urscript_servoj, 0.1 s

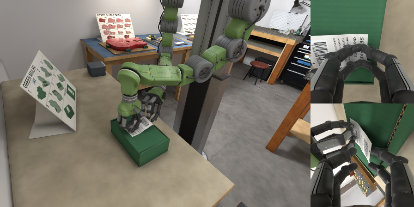R joints -44 -25 13 105 143 44 36, 444 60 115, 77 37 -51, -57 5 -82, 23, tips 19 -17 146, 18 22 147, -18 20 147, -18 -18 147. L joints -18 8 41 49 40 -120 -126, 541 50 90, 1 1 -100, 100 -9 1, 0, tips 19 2 144, 18 -7 145, -18 -5 144, -18 4 144. Torso joints 800. Base. Camera 886 510 611, -61 -57 -56, -72 68 9
servoj([-0.7703, -0.4378, 0.2270, 1.8392, 2.4889, 0.7760, 0.6245]) # right
rq_move(208) # right
set_thumb([0.019, -0.017, 0.146]) # right
set_index([0.018, 0.022, 0.147]) # right
set_middle([-0.018, 0.020, 0.147]) # right
set_ring([-0.018, -0.018, 0.147]) # right
servoj([-0.3136, 0.1447, 0.7095, 0.8491, 0.7038, -2.0941, -2.2066]) # left
rq_move(255) # left
set_thumb([0.019, 0.002, 0.144]) # left
set_index([0.018, -0.007, 0.145]) # left
set_middle([-0.018, -0.005, 0.144]) # left
set_ring([-0.018, 0.004, 0.144]) # left
set_torso([0.800])
set_base([0.000, 0.000, 0.0000])

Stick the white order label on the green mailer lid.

servoj([-0.7986, -0.4556, 0.2280, 1.8591, 2.4534, 0.8008, 0.6566]) # right
rq_move(212) # right
set_thumb([0.019, -0.018, 0.146]) # right
set_index([0.018, 0.020, 0.146]) # right
set_middle([-0.018, 0.019, 0.147]) # right
servoj([-0.3079, 0.1482, 0.6899, 0.8432, 0.7010, -2.0707, -2.2242]) # left
set_thumb([0.019, -0.028, 0.124]) # left
set_index([0.018, 0.037, 0.113]) # left
set_middle([-0.018, 0.036, 0.113]) # left
set_ring([-0.018, -0.035, 0.112]) # left
set_base([0.000, 0.000, 0.0001])
